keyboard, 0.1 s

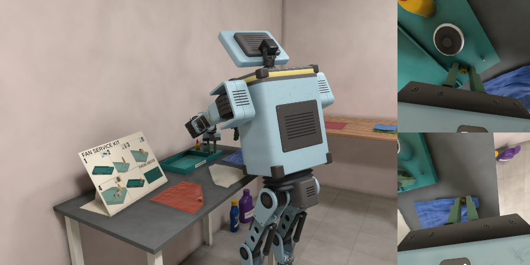R 221 536 1995, -16 98 13, 57 -2 82, 13. L 58 595 1923, 0 100 -1, 100 0 8, 26. Base. Camera 635, -1 24 97, 100 4 0

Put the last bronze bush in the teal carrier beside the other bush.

R> x5 L> r3 s1
